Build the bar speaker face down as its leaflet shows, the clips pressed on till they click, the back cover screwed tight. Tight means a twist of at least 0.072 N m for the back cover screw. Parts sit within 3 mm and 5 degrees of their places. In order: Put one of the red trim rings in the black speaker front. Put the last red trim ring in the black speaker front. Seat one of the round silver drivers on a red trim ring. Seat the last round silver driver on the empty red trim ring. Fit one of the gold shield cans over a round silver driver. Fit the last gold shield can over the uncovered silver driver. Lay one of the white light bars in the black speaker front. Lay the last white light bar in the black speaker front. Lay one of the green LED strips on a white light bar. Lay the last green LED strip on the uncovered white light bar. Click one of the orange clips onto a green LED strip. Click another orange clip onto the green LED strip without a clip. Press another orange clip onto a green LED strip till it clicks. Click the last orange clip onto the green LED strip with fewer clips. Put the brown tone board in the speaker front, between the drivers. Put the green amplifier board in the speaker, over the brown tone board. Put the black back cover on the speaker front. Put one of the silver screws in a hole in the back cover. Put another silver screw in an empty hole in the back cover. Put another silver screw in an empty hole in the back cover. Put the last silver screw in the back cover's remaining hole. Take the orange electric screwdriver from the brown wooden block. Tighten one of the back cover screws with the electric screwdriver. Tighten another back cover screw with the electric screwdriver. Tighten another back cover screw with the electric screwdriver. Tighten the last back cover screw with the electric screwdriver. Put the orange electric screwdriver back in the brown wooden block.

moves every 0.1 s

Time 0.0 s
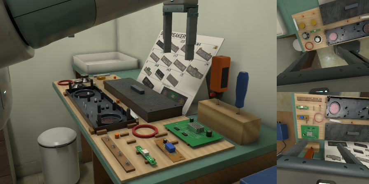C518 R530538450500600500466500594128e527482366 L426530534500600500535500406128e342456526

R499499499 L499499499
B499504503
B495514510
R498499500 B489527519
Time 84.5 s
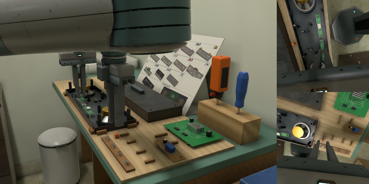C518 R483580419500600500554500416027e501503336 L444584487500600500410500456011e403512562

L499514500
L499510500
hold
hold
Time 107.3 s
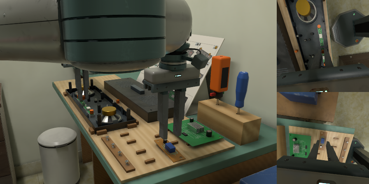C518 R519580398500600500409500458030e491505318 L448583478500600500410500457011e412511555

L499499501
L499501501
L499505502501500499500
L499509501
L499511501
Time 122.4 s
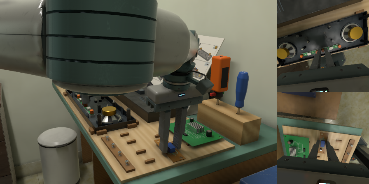C518 R519589398496599510409501458030e488509314 L451584472500600500532500405017e416512550

hold
hold
hold
hold
R499500501
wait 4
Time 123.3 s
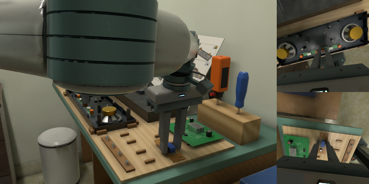C518 R519590398497599510409501458030e488509314 L451584472500600500532500405017e416512550

R498499500500500500478
hold
hold
hold
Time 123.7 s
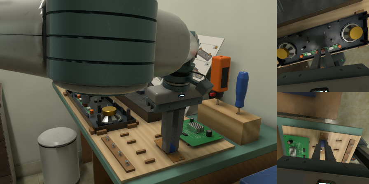C518 R519590398496599510409501458015e488509314 L451584472500600500532500405017e416512550

R499489500498500499500 L498491501
R499473500496500498500 L498475503
R498458503493499497500 L494465513
R494452507492497497500 L489464530e476475523
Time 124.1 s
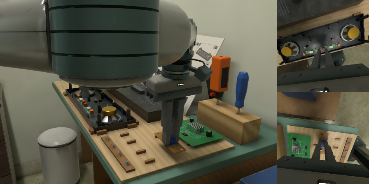C518 R519582399499600506409501458015e489507315 L451577474500600500532500405017e415508551

R491457511492492498500 L483471547
R489469515494485499500 L480479560
R488481517497479499500 L477486566500500500540
R486490520499476500500e510489518 L477489568500500500540
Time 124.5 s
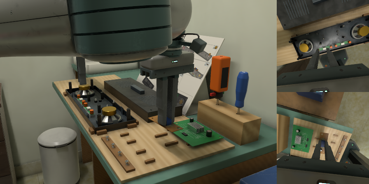C518 R516572403500600500417500444015e492503321 L445570493501600500532500405047e402503563

R484495521500475500500e510493518 L477490568500500500538
R483498523500474500500e511494520 L477491568
R483498524500474500500e511495520 L477491569
R483499525500474500500 L476492569
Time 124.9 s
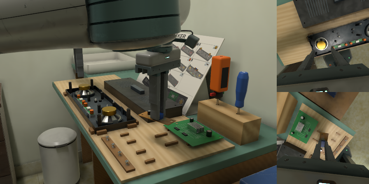C518 R511572410500600500436499423015e495500326 L438567514501600499531499405070e382503575

R482499525501474500500 L476491569
R482499525501474500500 L476491569
R482499525501474500500 L477491569
R483499524500474500500 L477491569e446500512
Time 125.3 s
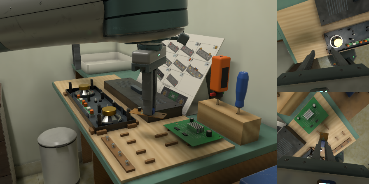C518 R506572418500600500461500408015e499499333 L431565536501600499531499405070e362504582

R483499524500474500500 L477491569e449498509
R483499524500474500500 L477491569
R483499525500474500500 L477491569
R483499524500474500500 L477491569
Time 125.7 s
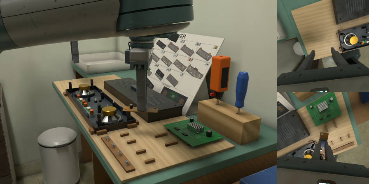C518 R501572426500600500489500401015e502498341 L425562558501600499532499405070e346504585

R483499524500473500500e509495528 L477491567
R483499524501473500500e508496528 L478491565
R483499524501474500500e507494528 L480492557
R483499524501474500500e507497529 L484493546
